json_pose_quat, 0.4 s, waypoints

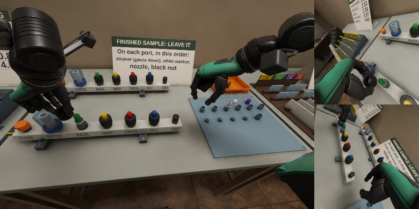R 368 -260 171, 0 0 -100, 82 57 0, 13, tips 15 27 124, 15 66 126, 7 43 74, -10 40 66, -22 39 59. L 450 134 151, 0 -2 -100, -61 -79 1, 30, tips 15 -25 124, 24 -70 125, 6 -69 125, -10 -43 56, -22 -42 51. Base. Head -19 36. Camera 149 -29 409, 67 -26 -69, -32 -95 5
{"right": {"position": [0.368, -0.260, 0.171], "rotation": [0.003, -0.462, -0.887, 0.000], "gripper": 0.013, "thumb": [0.015, 0.027, 0.124], "index": [0.015, 0.066, 0.126], "middle": [0.007, 0.043, 0.074], "ring": [-0.010, 0.040, 0.066], "little": [-0.022, 0.039, 0.059]}, "left": {"position": [0.450, 0.134, 0.151], "rotation": [0.008, 0.947, -0.323, 0.003], "gripper": 0.030, "thumb": [0.015, -0.025, 0.124], "index": [0.024, -0.070, 0.125], "middle": [0.006, -0.069, 0.125], "ring": [-0.010, -0.043, 0.056], "little": [-0.022, -0.042, 0.051]}, "base": [0.000, 0.000, 0.000], "head": [-0.330, 0.620]}

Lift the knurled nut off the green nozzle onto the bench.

{"right": {"position": [0.368, -0.259, 0.171], "rotation": [0.002, -0.463, -0.887, 0.000], "middle": [0.007, 0.044, 0.074], "little": [-0.022, 0.040, 0.059]}, "left": {"position": [0.423, 0.168, 0.144], "rotation": [0.013, 0.729, -0.685, 0.004], "gripper": 0.014, "thumb": [0.017, -0.049, 0.116], "index": [0.021, -0.056, 0.121], "middle": [0.006, -0.059, 0.122]}}
